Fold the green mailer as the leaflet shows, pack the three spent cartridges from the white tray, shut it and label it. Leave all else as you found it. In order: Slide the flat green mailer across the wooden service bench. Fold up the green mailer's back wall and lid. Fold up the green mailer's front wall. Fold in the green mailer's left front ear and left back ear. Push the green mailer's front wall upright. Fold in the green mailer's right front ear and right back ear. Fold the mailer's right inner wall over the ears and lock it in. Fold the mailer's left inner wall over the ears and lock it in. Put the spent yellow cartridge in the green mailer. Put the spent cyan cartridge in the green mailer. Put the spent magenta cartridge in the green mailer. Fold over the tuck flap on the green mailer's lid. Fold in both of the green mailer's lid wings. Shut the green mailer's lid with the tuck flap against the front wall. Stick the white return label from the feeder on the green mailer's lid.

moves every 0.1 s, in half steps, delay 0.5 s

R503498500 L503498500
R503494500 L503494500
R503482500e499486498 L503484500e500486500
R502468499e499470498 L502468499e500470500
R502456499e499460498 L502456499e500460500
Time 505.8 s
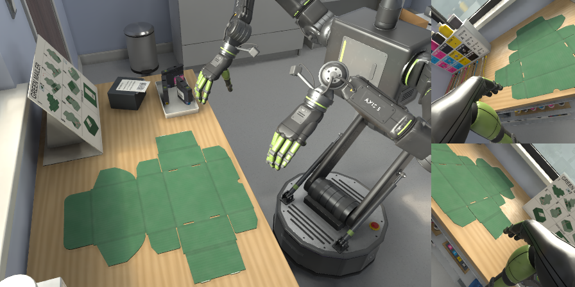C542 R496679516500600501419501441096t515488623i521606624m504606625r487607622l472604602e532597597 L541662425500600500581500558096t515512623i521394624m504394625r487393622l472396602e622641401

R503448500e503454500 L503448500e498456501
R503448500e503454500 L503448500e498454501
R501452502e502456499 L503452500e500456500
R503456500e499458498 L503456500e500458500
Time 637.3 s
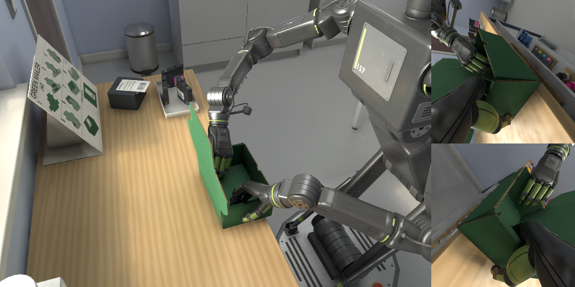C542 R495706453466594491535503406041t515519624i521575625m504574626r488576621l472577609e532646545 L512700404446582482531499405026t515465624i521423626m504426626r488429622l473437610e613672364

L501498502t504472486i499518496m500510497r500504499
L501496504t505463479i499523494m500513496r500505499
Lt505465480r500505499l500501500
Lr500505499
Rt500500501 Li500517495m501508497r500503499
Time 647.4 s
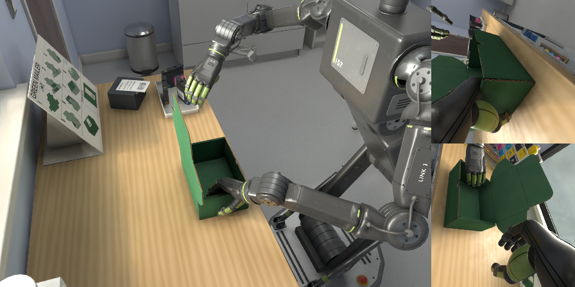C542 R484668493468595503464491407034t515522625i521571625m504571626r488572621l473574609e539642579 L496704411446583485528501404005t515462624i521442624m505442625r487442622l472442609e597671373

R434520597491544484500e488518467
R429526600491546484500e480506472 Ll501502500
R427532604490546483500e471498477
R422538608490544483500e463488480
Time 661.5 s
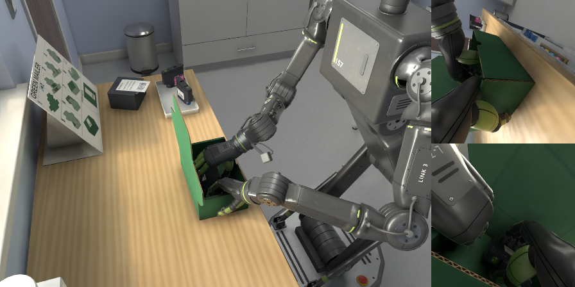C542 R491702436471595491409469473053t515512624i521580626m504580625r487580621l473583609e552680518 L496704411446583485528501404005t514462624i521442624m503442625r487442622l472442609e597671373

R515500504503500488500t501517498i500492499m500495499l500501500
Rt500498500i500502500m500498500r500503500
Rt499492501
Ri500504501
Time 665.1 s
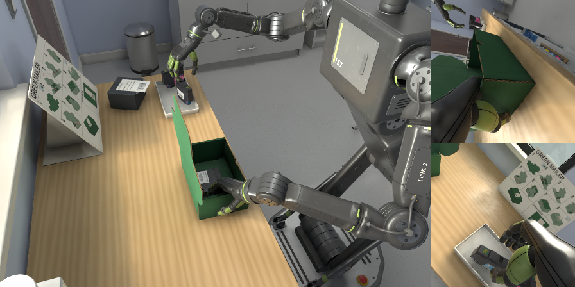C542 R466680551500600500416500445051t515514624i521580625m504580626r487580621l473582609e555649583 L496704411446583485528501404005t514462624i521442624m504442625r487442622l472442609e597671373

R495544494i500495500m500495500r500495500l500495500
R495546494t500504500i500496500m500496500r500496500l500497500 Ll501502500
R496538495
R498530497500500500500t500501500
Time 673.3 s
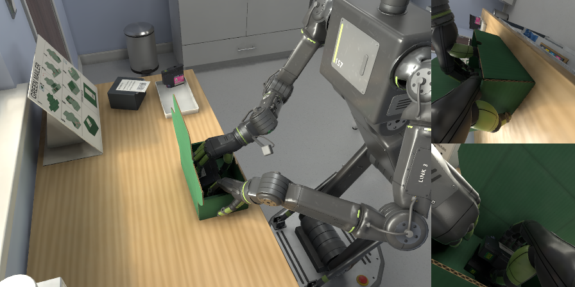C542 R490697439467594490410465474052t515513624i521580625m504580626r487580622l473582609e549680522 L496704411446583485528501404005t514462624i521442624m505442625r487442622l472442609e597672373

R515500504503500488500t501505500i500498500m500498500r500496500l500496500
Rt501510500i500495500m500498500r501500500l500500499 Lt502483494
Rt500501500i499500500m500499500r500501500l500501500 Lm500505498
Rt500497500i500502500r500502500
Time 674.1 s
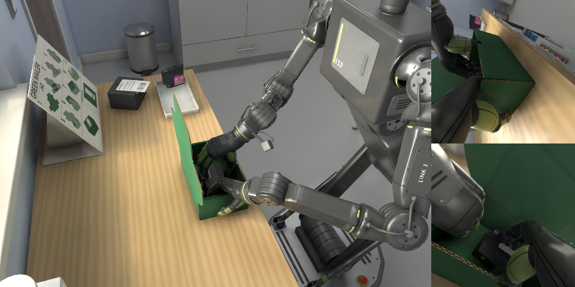C542 R495698440481598494406480472045t516518624i521577625m504580626r488580622l473582609e549680520 L496704411446583485528501404005t514462624i521442624m504442625r487442622l472442609e597672373

R500500503 Lr501504499
Rt499500500
hold
hold
R501486502e488496501
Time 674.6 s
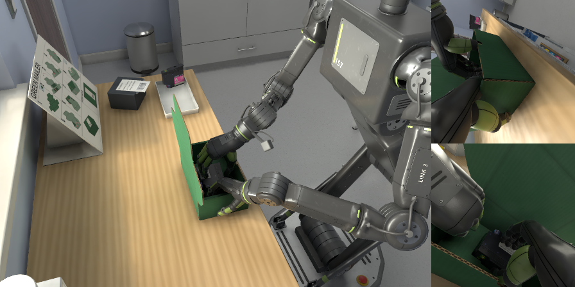C542 R495698441481598494406480472051t515514624i521580625m504580626r488580622l473582609e549680520 L496704411446583485528501404005t514462624i521442624m504442625r487442622l472442609e597672373

R498468501
R497434500
R500408500
R500418507497508500500
R495440521493516497500
R488456545490524500500
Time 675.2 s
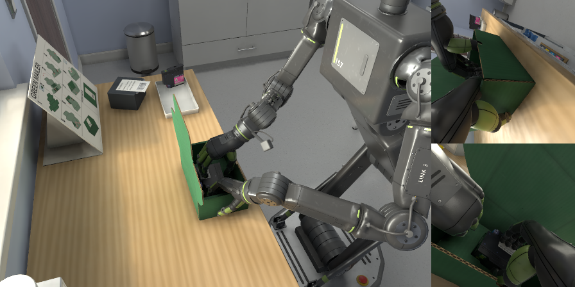C542 R495697441481598494406481472051t515514624i521580625m504580626r488580622l473582609e548679520 L496704411446583485528501404005t514462624i521442624m504442625r488442622l472442609e597672373

R479464574487528499500e498500528
R473470603489530498500e501502553
R466472623489530498500e506502567
R462478638487530499500e511502581
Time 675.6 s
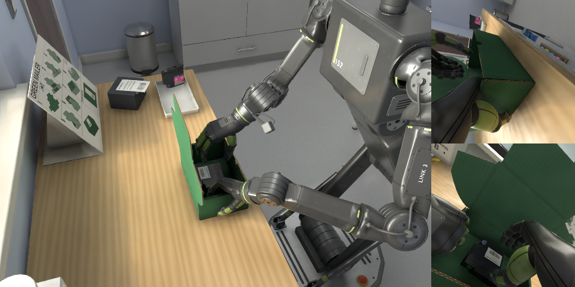C542 R494680442481598493405480477051t515514624i521580625m504580626r488580622l473582609e543676515 L496704411446583485528501404005t514462624i521442624m504442625r488442622l472442609e597672373

R458480651488530501500e517498589 Ll500501500
R457482656490528500500e523494590
R457484656489530498500e526490585 Ll500502500
R458488651487530499500e529488575
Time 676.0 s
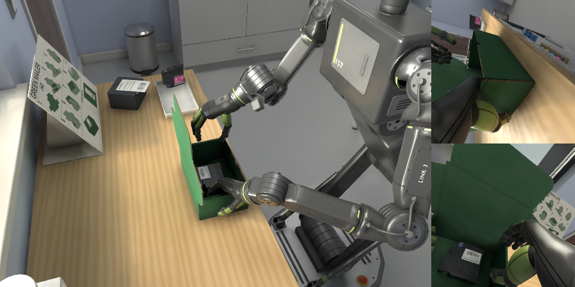C542 R490673456480597489402480496051t515514624i521580625m504580626r488580622l473582609e543677521 L496704411446583485528501404005t514462624i521442624m504442625r488442622l472442609e597672373

R460492642488530501500e528488563
R463498630490530500500 Ll500501499
R464500622490530500500
R465506619488530501500
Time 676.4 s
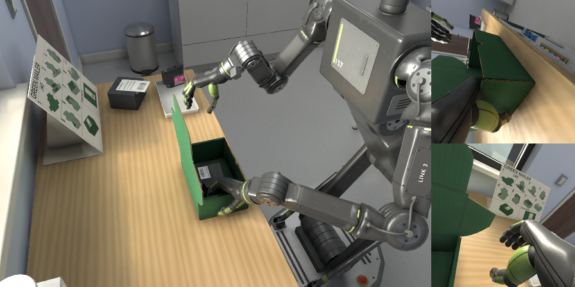C542 R481669488478596484404481519051t515514624i521580625m504580626r488580622l473582609e547676540 L496704411446583485528501404005t514462624i521442624m504442625r488442622l472442609e597672373

R468510619487530499500
R468516617489530498500
R467520618490530500500e504490519 Ll501501500
R467524618490530500500e501490519
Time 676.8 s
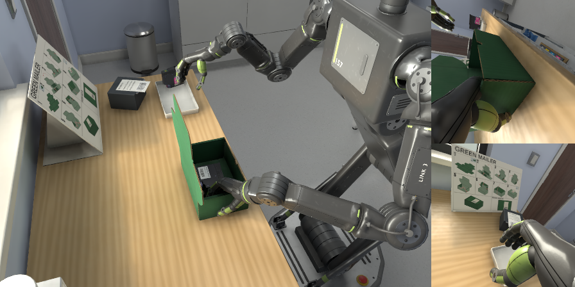C542 R472668519475595480410485542051t515514624i521580625m504580626r488580622l473582609e553674554 L496704411446583485528501404005t514462624i521442624m504442625r488442622l472443609e597672373

R467528618488530501500e493490515
R465532616488530501500e485488511 Lm500504498
R468532607490528500500
R482520564494518499500
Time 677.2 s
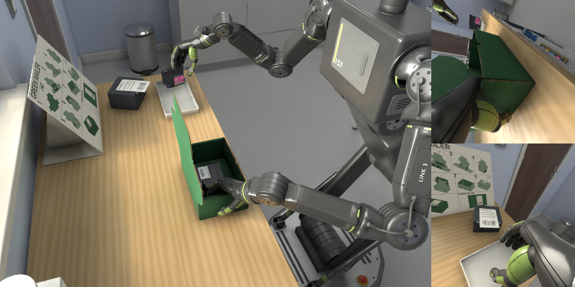C542 R464670546472593477422491562051t515514624i521580625m504580626r488580622l473582609e556673558 L496704411446583485528501404005t514462624i521442624m504442625r488442622l472442609e597672373

R494506519
hold
hold
hold
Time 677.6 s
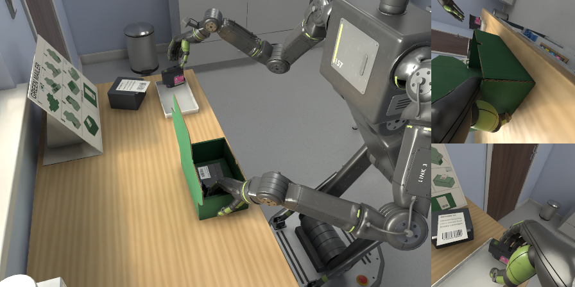C542 R455678575466591475440499580051t515514624i521580625m504580626r488580622l473582609e554669563 L496704411446583485528501404005t514462624i521442624m504442625r488442622l472442609e597672373

R502498499
R500508497t500505500i500495500m500495500r500495500l500496500
R498526494501500502500
R497536492t500505500i500495500m500495500r500495500l500496500
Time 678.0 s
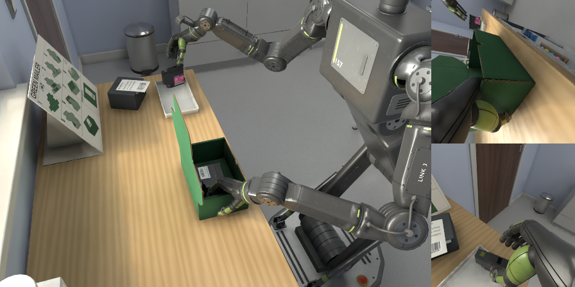C542 R454679581465591476444501583051t515514624i521580625m504580626r488580622l473582609e553669563 L496704411446583485528501404005t514462624i521442624m504442625r488443622l472442609e597672373

R495536494t500504500i500496500m500496500r500496500l500496500
R495532496t500501500i500499500m500499500l500496500
R498528497t501507499i500496499m500498499
R500524497t500502500i500498500 Ll500501500
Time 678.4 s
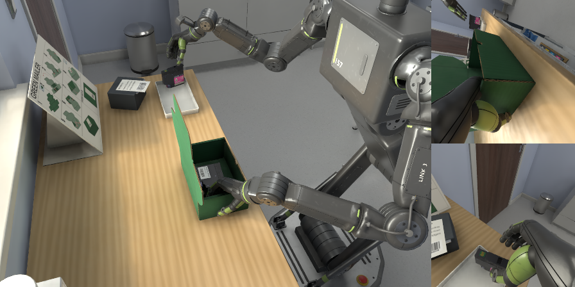C542 R453680581465591476444500583049t515515624i521579625m504579626r488579622l473581609e553669562 L496704411446583485528501404005t514462624i521442624m504442625r488443622l472442609e597672373

R500520497t501508499i500495500m500497500
R499512498t500501500i500500501m500499500
Rt500498500i500501500m500501500
Rm500501500
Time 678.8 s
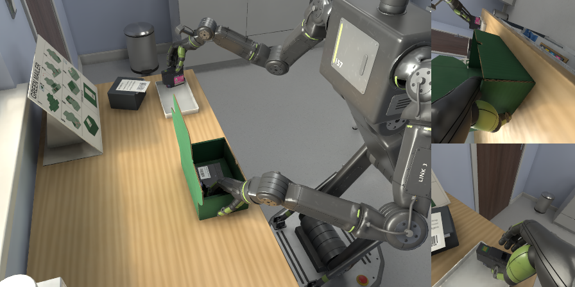C542 R452688580465590476444500583038t515520624i521573625m504573626r488573622l473576609e555671560 L496704411446583485528501404005t514462624i521443624m504442625r488443622l472442609e597672373

hold
hold
Lr500504498
hold
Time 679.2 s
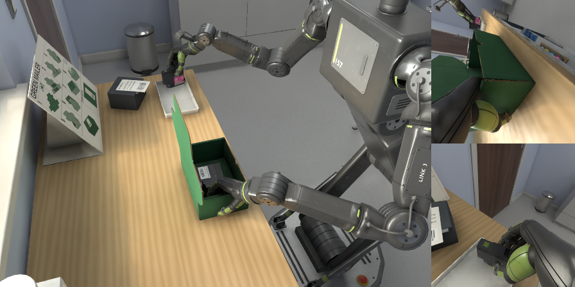C542 R452693579465590476444500583029t516526624i521570625m504571625r488573622l473575609e555672559 L496704411446583485528501404005t514462624i521442624m504442625r488443622l472442609e597672373

R502496496
hold
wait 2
Rt500504500i500496500m500496500r500495500l500496500
hold
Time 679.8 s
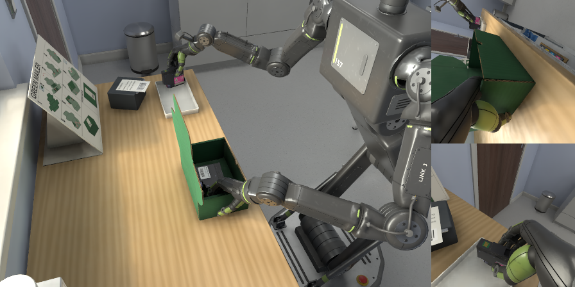C542 R452693579465590476444500583034t515522624i521572625m504572625r488573622l473575609e555672559 L496704411446583485528501404005t514462624i521443624m504442625r487443622l472442609e597672373

Ri500496500m500496500r500495500l500495500
Rt500503500i500496500m500496500r500495500l500495500
Ri500496500m500496500r500495500l500495500
Rt500503500i500496500m500496500r500495500l500495500
Rt500503500i500495500m500496500r500495500l500495500 Ll500502499
Ri500495500m500496500r500495500l500495500
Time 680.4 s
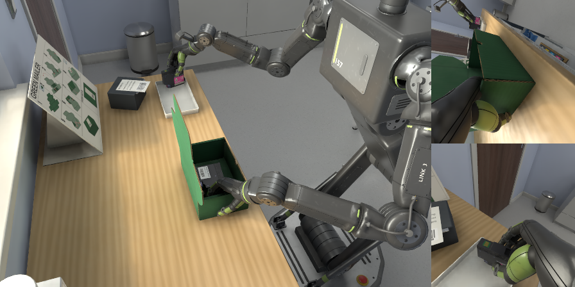C542 R452693579465590476444500583029t515525624i521569625m504569625r488569622l473572609e555672559 L496704411446583485528501404005t514462624i521443624m504442625r487443622l472442609e597672373

Rt500503500i500495500m500495500r500495500l500495500
Rt499499500i499500500m500495500r500495500l500495500
Ri500501500m500495500r500499500l500495500 Lm500504499
Rt500505499i500497499m500500499r500499500
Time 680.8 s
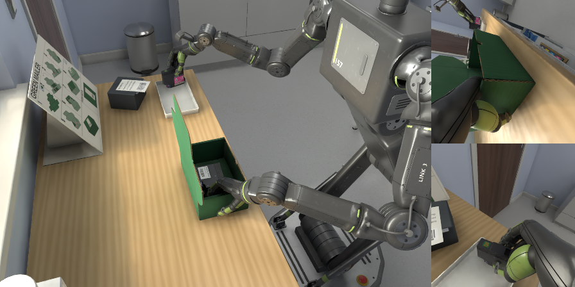C542 R452693579465590476444500583021t515528624i521564625m504564625r488563622l473566609e555672559 L496704411446583485528501404005t514462624i521443624m504442625r487443622l472442609e597672373

Rt501514497i500493498m500500499r500498499
Rt501519495i499490497m500498498r500497499
Rm500496498 Ll501501500
Rt501517495i500489497m500495498
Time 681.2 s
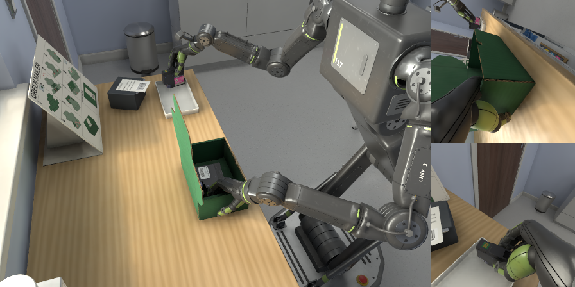C542 R452693579465590476444500583017t515528624i521560626m504559625r488558622l473559609e555672559 L496704411446583485528501404005t514462624i521443624m504442625r487443621l472443609e597672373

Rr501497499 Lm500504498
hold
hold
R504468499
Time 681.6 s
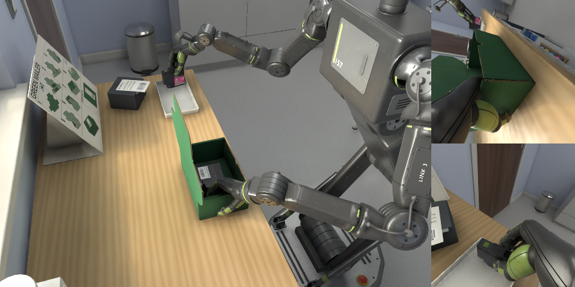C542 R452693579465590476444500583014t516530624i521560625m504559625r487557622l473556609e555672559 L496704411446583485528501404005t514462624i521443624m504442625r487443621l472443609e597672373

R510434503
R512394503
R516376501500498500500
R515398494502488503500e486470532
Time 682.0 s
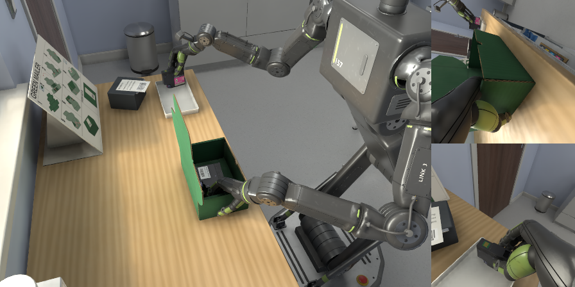C542 R452693579465590476444500583014t516530624i522560626m504559625r488557622l473556609e555672559 L496704411446583485528501404005t514462624i521443624m504442625r487443621l472442609e597672373

R514436478503476508500
R519466447505464514500 Ll500501500
R527480414507456517500
R535486381506454518500
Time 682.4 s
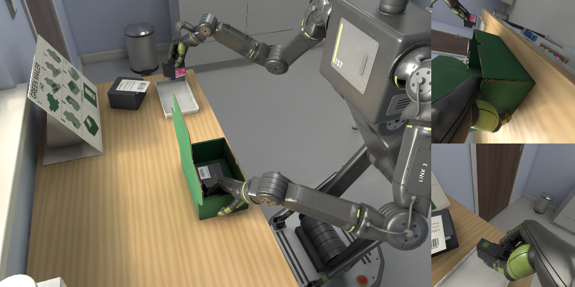C542 R454681580465590476444500583014t516530624i522560626m504559625r488557622l473556609e553670561 L496704411446583485528501404005t514462624i521443624m504442625r487443621l472442609e597672373

R543488361506454518500
R546492348506454518500
R545494347506456518500
R542496354506458515500e530518481
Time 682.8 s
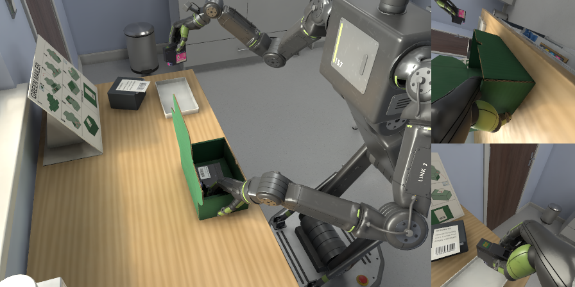C542 R458665572463589472428492569014t516530624i522560626m504559625r488557622l473556609e557669565 L496704411446583485528501404005t514462624i521443624m504442625r487443621l472442609e597671373

R541498362505460514500
R538500364504468509500
R535502364502474506500
R534500359502476503500
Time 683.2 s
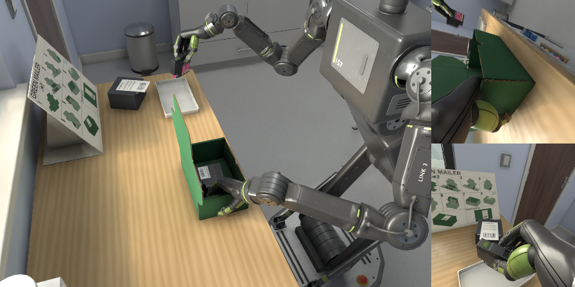C542 R465663546462586464413480545014t516530624i522560626m504559625r488557622l473556609e564674561 L496704411446583485528501404005t514462624i521443624m504442625r487443621l472442609e597671373

R535500357502478503500t499517495i499489496m500497499
R535502357502478503500
R534502359502478503500
R529502366502478503500
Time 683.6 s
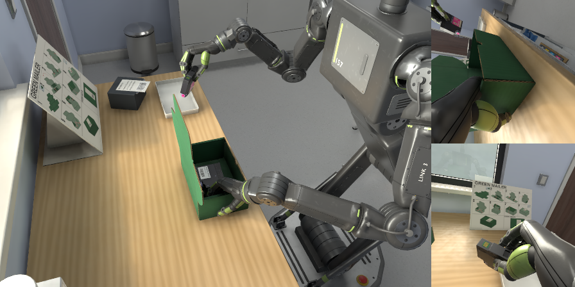C542 R475662515465584458406470518014t516530624i522560626m504559625r488557622l473556609e568678555 L496704411446583485528501404005t514462624i521443624m504442625r487443621l472442609e597671373

R525500374504476505500e463498455
R520502387504476505500e454490474
R513506402502478503500e451486486
R505512418499482506500e465488489
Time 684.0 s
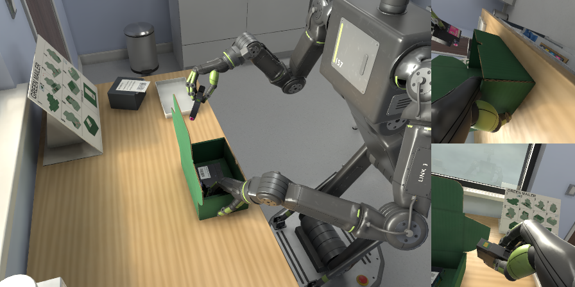C542 R482663484470583454406467501014t516530624i522559626m504559625r488557622l473556609e564682542 L496704411446583485528501404005t514462624i521443624m504442625r487443621l472442609e597671373

R495520435500486510500 Lt501483493
R484544450498492514500
R474564464494498516500e522508506
R479568481e519506516 Lt501483494
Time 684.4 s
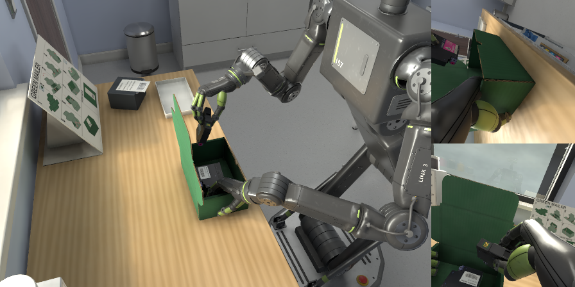C542 R489663453476584451409464482014t515530624i522559626m504559625r488557622l473556609e554681529 L496704411446583485528501404005t514462624i521443624m504442625r487443622l472442609e597672373

R485558496
R490550503498500501500
R494542502
R497524502
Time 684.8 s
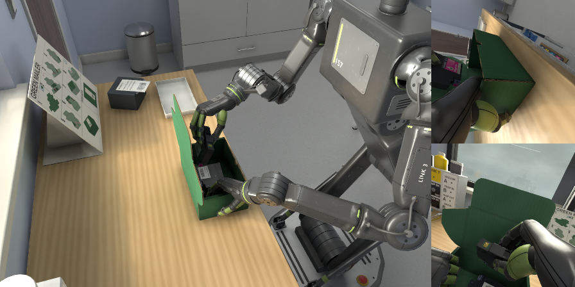C542 R487669440475582449413457474014t515530624i522559626m504559625r488557622l473556609e553681527 L496704411446583485528501404005t514462624i521442624m504442625r487443622l472442609e597672373

hold
R498500501
hold
Rt500513496i499492497r500498499
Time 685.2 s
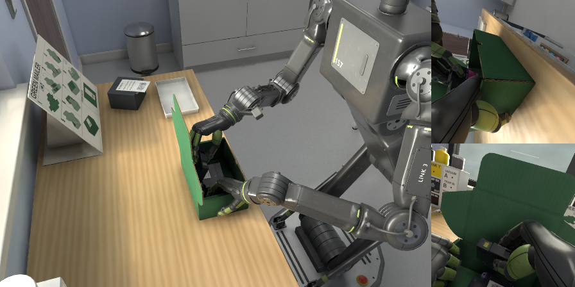C542 R484682437472580448415453474014t515530624i522559626m504559625r488557622l473556609e556682529 L496704411446583485528501404005t514462624i521443624m504442625r487443621l472442609e597671373

R502498503500502500500t500504499i500497499m500499500r500499500
R506500505t500499500i500501500m500501500r500501500l500501500
R509500506500502497500t500497500i500503500m500503500r500503500l500504500
R511500505504502495500t500496500i500505500m500505500r500505500l500506500
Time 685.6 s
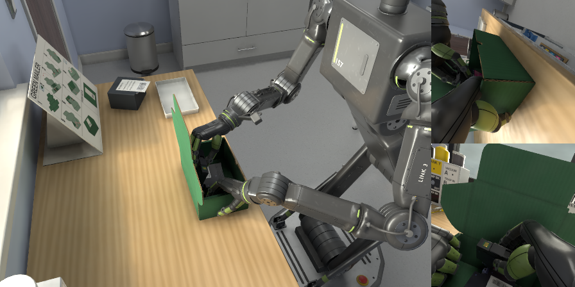C542 R483685437472580447415453474014t515530624i522559626m504559625r488557622l473556609e558682530 L496704411446583485528501404005t514462624i521443624m504442625r487443621l472442609e597671373

R512504503506502495500t500484500i500518500m500517500r500519499l500520500
R514510502509504496500i500518500m500518500l499518501
R513514501512504496500l500513500e500502493 Ll500502499
R513514501514506499500t500498500r500507500l500508499e495500496 Lr501503499
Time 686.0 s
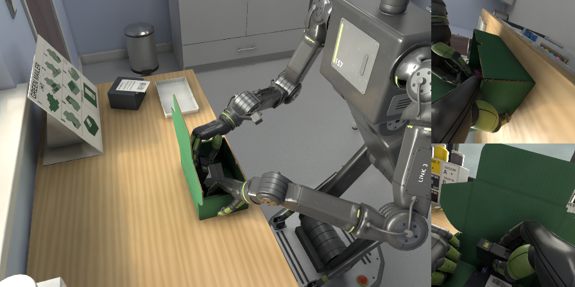C542 R484685438471580448415454475017t515528625i522561626m504560626r488558622l473557609e559683530 L496704411446583485528501404005t514462624i521443624m504442625r487443621l472442609e597672373

R511516502516506501500i500501500e494498495
R510516500516506501500e493498493
R510514500518506497500e481494494
R509512499518506494500e468490493
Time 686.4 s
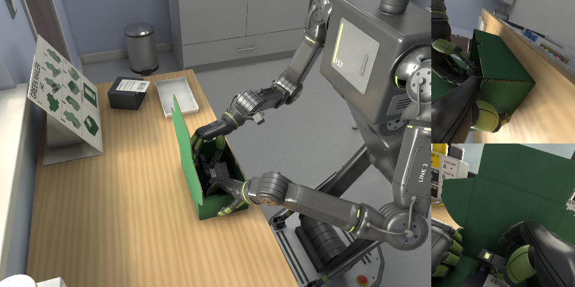C542 R486687439473583452413457475044t515516625i522576626m504574626r488574622l472574610e560683529 L496704411446583485528501404005t514462624i521443624m504442625r487443621l472442609e597671373

R507510500519506492500e461486494
R508508501519506492500e461486491
R510502500516504491500e473490487
R513500501513502491500
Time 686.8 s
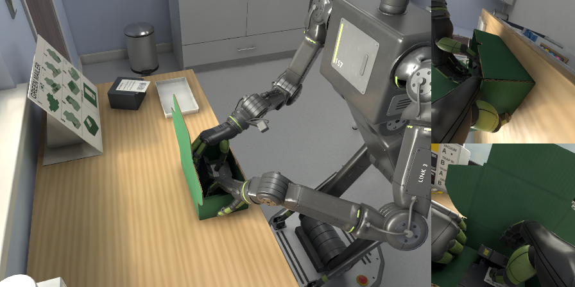C542 R489690439471588463412460474051t515513625i521580626m504580625r488580622l472582609e558683528 L496704411446583485528501404005t514462624i521443624m504442625r488442622l472443609e597672373

R518498502513502488500
R521498505515502487500
R515496504
R507498503503500498500 Lt502483494
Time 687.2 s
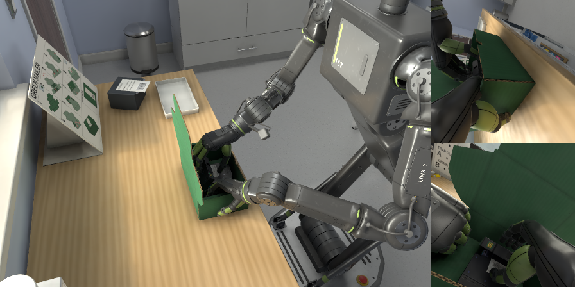C542 R490693440474594477409468474051t515514625i521580626m504580625r488580622l472582609e551680526 L496704411446583485528501404005t514462624i521443624m504442625r488442622l472443609e597672373

Ri499499500 Ll501502500
Rm501498500
R501496502t500494500i499504500m501504500r500506500l500506500
R500472500t500482500i500519499m501517500r500517500l500514498e471486501
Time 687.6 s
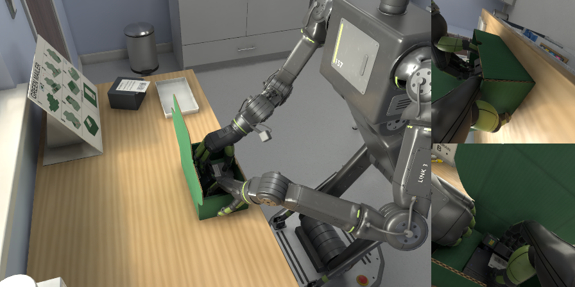C542 R494693441482597487406479473052t515514625i522581626m504581626r488580622l472582609e549679522 L496704411446583485528501404005t514462624i521443624m504442625r488442622l472443609e597672373

R499448498i500519499m500520499r500516500l500513497e456476497 Ll500501499
R497450500i500511499m500512499r500511500e467482492
R503466500500500497500i500501500m499502500l500504498
R507482500505500494500 Ll501502500
R513492501509500491500
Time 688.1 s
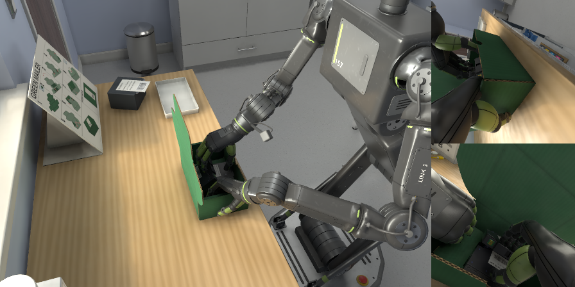C542 R495693441483598489406480472054t515513625i521582626m504582626r488582622l472584609e548679521 L496704411446583485528501404005t514462624i521443624m504442625r488442622l472443609e597672373

R517498500509500491500
R520498500507502490500l500499501
R517500500507502490500
R510504500507500493500l500501500
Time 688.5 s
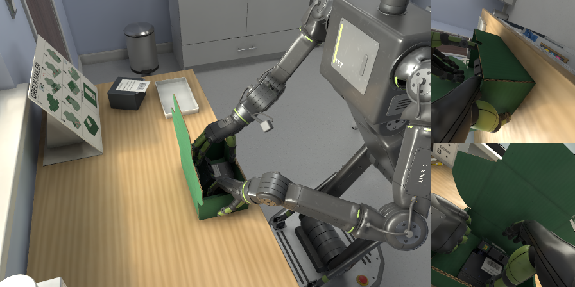C542 R495684441484598489406482472088t515496625i521599625m504599625r488598622l472597606e541675519 L496704411446583485528501404005t514462624i521442624m504442625r488442622l472442609e597672373

R506514501l500501500
R504522502502500499500
R502526503
R501524502 Ll500502499
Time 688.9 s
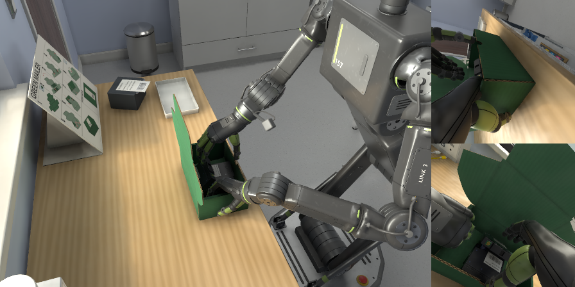C542 R499683441491600496404490472087t515495625i521598625m504598626r488598622l472598606e541675515 L496704411446583485528501404005t514462624i521443624m504442625r488442622l472443609e597672373

R503520500
R503514500
hold
R501502502
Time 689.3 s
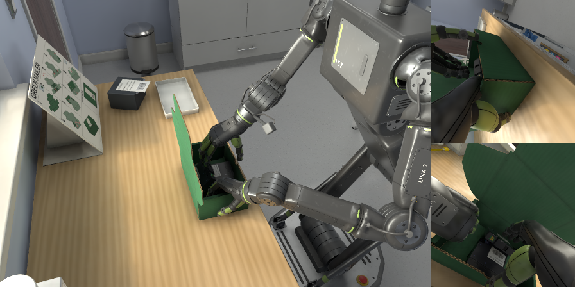C542 R500686441494600498404494472087t515495625i521598625m504598626r488598622l472598606e542675515 L496704411446583485528501404005t514462624i521443624m504442625r488442622l472443609e597672373

hold
Ri500499500
Rm501499500
R505504504m501499499
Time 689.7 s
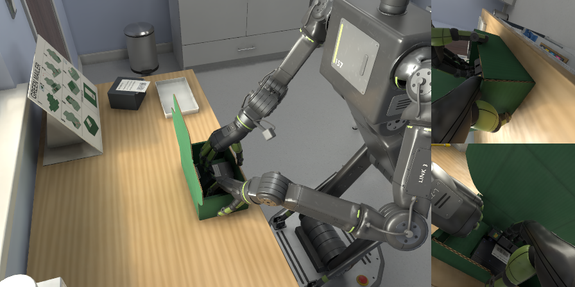C542 R500691441494600498404493472088t515495625i521598625m504598626r488598622l472598605e543677517 L496704411446583485528501404005t514462624i521443624m504442625r488442622l472443609e597672373

R512504506i501498500
R515504507
R517504507
R519506509i499497501m499497501
R517504507i499498501m499499501
R519502506i499500501
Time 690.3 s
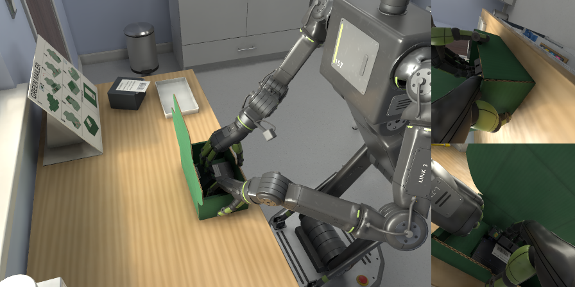C542 R501691441493600498404493472089t515496625i521600625m504599625r488598622l472598605e544677517 L496704411446583485528501404005t514462624i521443624m504442625r488442622l472443609e597672373

R521504505i500501500m500501500
R522506506
R522506506 Lm501505498
R523504508
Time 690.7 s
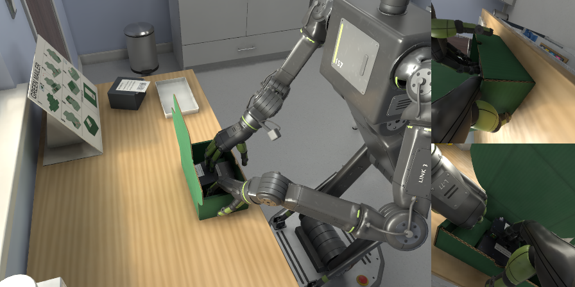C542 R504692443494600498404493472086t515496625i521597625m504597625r488598622l472598605e546678518 L496704411446583485528501404005t514462624i521443624m504442625r488442622l472443609e597672373

R523504508m500496501
R523504508
R522504506m500495501
R515504504m500494501
